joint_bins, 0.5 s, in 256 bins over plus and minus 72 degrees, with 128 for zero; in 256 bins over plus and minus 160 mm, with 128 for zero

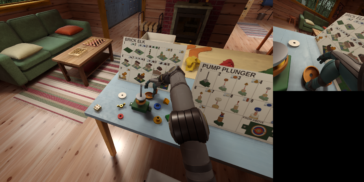R joints -43 44 -36 68 66 60 -50, 540 313 829, -23 20 -95, 67 75 0, 69, tips 13 -2 105, 20 80 105, 5 80 106. Torso joints 365. Base. Head 22 44. Camera 16 190 1341, 67 27 -69, 37 -93 0

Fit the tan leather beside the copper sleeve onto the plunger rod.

129 130 131 132 131 123 123 217 128 128 128 128 128 128 128 128 128 128 128 128 128 128 128
